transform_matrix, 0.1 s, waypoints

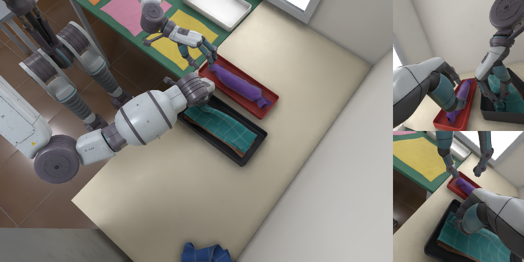R 487 219 52, 0 -19 -98, -4 98 -19, 0, tips 22 53 151, 30 71 154, 6 67 153. L 418 328 135, 59 0 -81, -73 -41 -54, 44, tips 22 -26 153, 30 -90 155, 6 -91 154. Base. Camera 784 -165 1047, -21 27 -94, 78 63 0
right matrix: -0.999 -0.043 -0.002 0.487 -0.041 0.981 -0.187 0.219 0.010 -0.187 -0.982 0.052; gripper: 0.000; thumb: 0.022 0.053 0.151; index: 0.030 0.071 0.154; middle: 0.006 0.067 0.153
left matrix: 0.331 -0.734 0.593 0.418 -0.911 -0.413 -0.004 0.328 0.248 -0.539 -0.805 0.135; gripper: 0.044; thumb: 0.022 -0.026 0.153; index: 0.030 -0.090 0.155; middle: 0.006 -0.091 0.154
base: 0.000 0.000 0.000

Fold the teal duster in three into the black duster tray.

right matrix: -0.999 -0.043 0.000 0.487 -0.042 0.992 -0.120 0.213 0.005 -0.120 -0.993 0.050; gripper: 0.001; thumb: 0.023 0.064 0.147; index: 0.029 0.060 0.150; middle: 0.006 0.067 0.151
left matrix: 0.331 -0.734 0.593 0.418 -0.911 -0.413 -0.003 0.329 0.247 -0.539 -0.805 0.134; index: 0.030 -0.089 0.155
